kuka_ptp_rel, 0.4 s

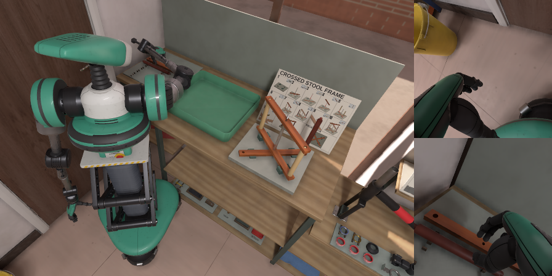R joints 78 28 -66 75 23 -87 84, 693 -203 931, 20 -4 -98, 72 -67 17, 27, tips 15 26 124, 24 68 125, 6 68 125, -10 40 66, -21 39 59. L joints -9 10 4 25 12 -20 98, -5 334 321, 5 -47 -88, 40 -80 45, 96, tips 15 12 123, 21 -106 124, 4 -106 125, -13 -107 122, -28 -104 102. Torso joints 231. Base. Camera -782 -249 1829, 65 -14 -75, -15 -99 6

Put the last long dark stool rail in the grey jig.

R: PTP_REL {A1 -0.66, A2 0.01, A3 -0.05, A4 -0.10, A5 -0.34, A6 0.56, A7 0.46}
R: GRIP(27.1)
L: PTP_REL {A1 -0.02, A2 0.00, A3 0.00, A4 0.05, A5 -0.04, A6 -0.04, A7 0.04}
